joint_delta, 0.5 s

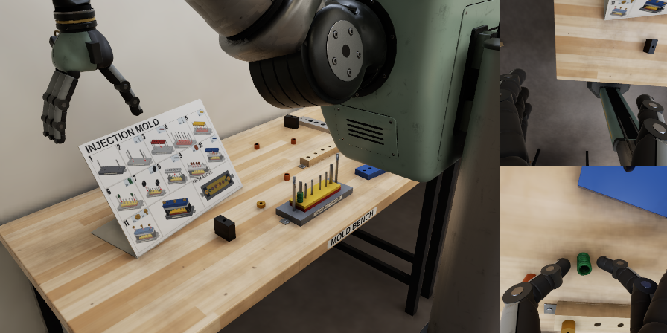R joints 77 59 -122 47 -53 25 -16, 474 -646 28, -1 5 -100, -22 97 5, 31, tips 0 -25 145, 23 102 129, 0 24 146, -23 101 130. L joints -15 136 22 119 -65 37 -126, 439 348 413, 0 0 -100, 0 -100 0, 126, tips 0 76 145, 23 -74 147, 0 -74 147, -23 -74 147. Torso joints 877. Base. Camera -246 626 655, 66 -60 -45, -69 -72 -4

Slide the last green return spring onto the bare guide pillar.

R500499500498500500500488t500507500i500500501m500494500r500501499 B500500500
